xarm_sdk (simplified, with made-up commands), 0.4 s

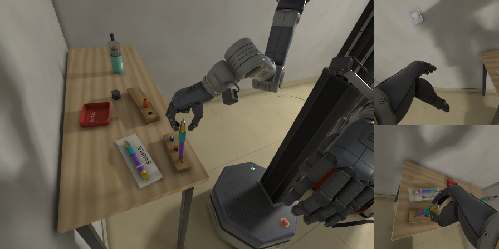R 512 62 957, 3 -1 -100, 94 -35 3, 24, tips 14 28 124, 24 67 126, 6 66 126, -10 41 64, -21 39 59. L 377 331 1044, 34 -7 -94, -78 -58 -24, 96, tips 15 12 123, 21 -106 124, 4 -106 125, -13 -107 122, -28 -104 102. Base. Camera 629 454 1323, -23 -71 -66, -97 25 7
right.set_servo_cartesian([512.3, 62.2, 956.9, 178.1, -0.1, 69.4])
right.set_gripper_position(210)
right.move_thumb(14.4, 27.7, 124.0)
right.move_index(23.9, 66.6, 125.8)
right.move_middle(6.2, 66.2, 125.5)
right.move_ring(-9.7, 40.5, 64.4)
right.move_little(-21.1, 38.9, 59.0)
left.set_servo_cartesian([376.9, 330.6, 1043.8, -165.4, -14.6, -57.4])
left.set_gripper_position(850)
left.move_thumb(15.0, 12.0, 123.1)
left.move_index(21.1, -105.6, 124.2)
left.move_middle(4.0, -106.2, 125.3)
left.move_ring(-12.6, -106.9, 121.5)
left.move_little(-28.2, -104.4, 102.2)
base.move(0.0, 0.0, 0.0)

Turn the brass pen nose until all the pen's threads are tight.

right.set_servo_cartesian([512.5, 61.0, 957.2, 178.3, 0.0, 118.8])
right.set_gripper_position(207)
right.move_thumb(14.5, 27.7, 124.1)
right.move_index(23.8, 66.5, 125.8)
right.move_ring(-9.7, 40.5, 66.2)
right.move_little(-20.8, 38.6, 58.6)
left.set_servo_cartesian([377.2, 330.9, 1043.6, -165.4, -14.5, -57.4])
base.move(0.0, -0.3, 0.0)
